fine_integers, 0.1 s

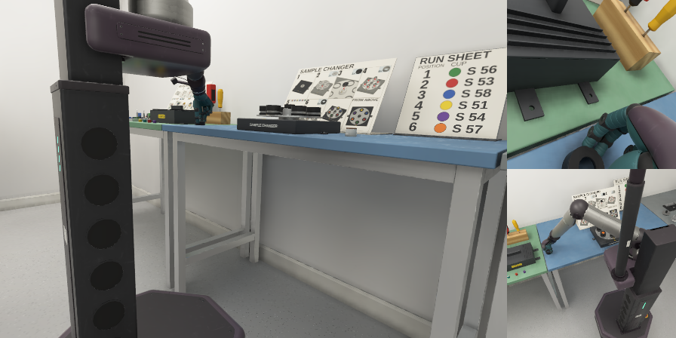R 443 526 839, 0 0 -100, 74 67 0, 40, tips 15 19 124, 24 74 125, 6 74 125, -10 41 65, -21 39 58. Base. Camera -217 -698 861, 62 77 -17, 78 -62 3
44261,52593,83925,12718,28712,-54,3962,1510,1899,12440,2354,7372,12513,591,7351,12511,-971,4051,6463,-2129,3908,5827,0,0,0

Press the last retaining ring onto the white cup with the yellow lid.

44435,52039,85905,12713,28711,-47,2359,1758,4848,11643,2260,5929,12220,592,5909,12067,-970,4028,6181,-2020,3945,5529,-14,-3,1
